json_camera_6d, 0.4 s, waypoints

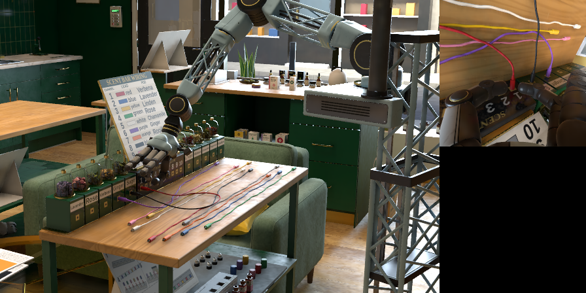R -234 121 2296, -34 92 -22, -35 -33 -87, 19, tips 0 -22 158, 30 117 164, 0 20 160, -30 119 162. Base. Camera 1569, 2 -98 -22
{"arm": {"position": [-0.234, 0.121, 2.296], "rotation": [0.874, 0.218, -0.434, -0.351, -0.334, -0.875], "gripper": 0.019, "thumb": [0.000, -0.022, 0.158], "index": [0.030, 0.117, 0.164], "middle": [0.000, 0.020, 0.160], "ring": [-0.030, 0.119, 0.162]}, "base": [0.000, 0.000, 0.000]}

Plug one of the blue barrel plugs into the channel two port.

{"arm": {"position": [-0.222, 0.110, 2.295], "rotation": [0.875, 0.214, -0.434, -0.352, -0.335, -0.874], "gripper": 0.017, "thumb": [0.000, -0.022, 0.158], "index": [0.030, 0.123, 0.159], "middle": [0.000, 0.019, 0.160], "ring": [-0.030, 0.125, 0.157]}, "base": [0.000, 0.000, 0.000]}
